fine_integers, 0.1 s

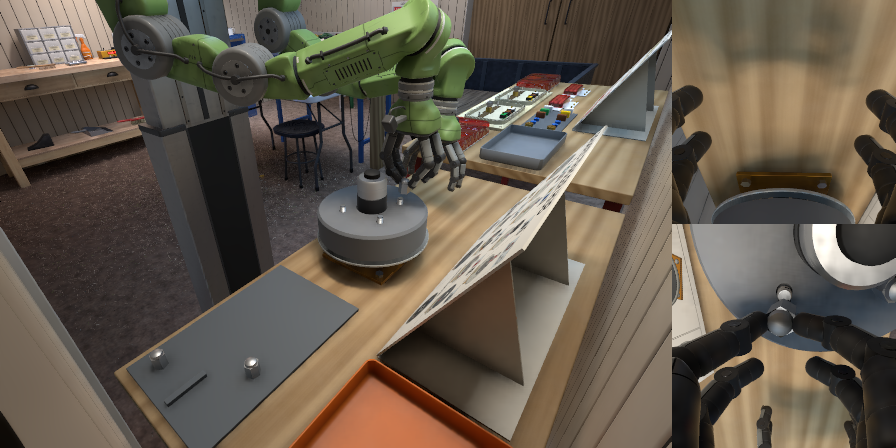R 523 51 151, 0 -1 -100, -100 1 0, 14, tips 19 -17 147, 18 13 144, -18 24 146, -18 -23 146. L 490 221 76, -1 -17 -99, 100 -4 -1, 110, tips 19 63 147, 18 -63 146, -18 -63 147, -18 62 147. Base. Camera 828 -533 450, -55 65 -53, 78 63 -5
52291,5145,15126,22101,-22239,39,1410,1903,-1679,14674,1842,1331,14370,-1842,2351,14650,-1842,-2339,14644,49035,22134,7633,21817,20954,-1918,10982,1852,6314,14680,1842,-6269,14648,-1842,-6259,14701,-1842,6249,14712,0,0,0

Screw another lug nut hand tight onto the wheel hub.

52316,5061,14745,22201,-22215,51,11,1894,-851,14391,1842,399,14005,-1842,2380,14658,-1842,-2368,14651,49027,22137,7632,21809,20943,-1913,11009,1852,6310,14684,1842,-6298,14642,-1842,-6294,14694,-1842,6207,14702,-2,-4,-3
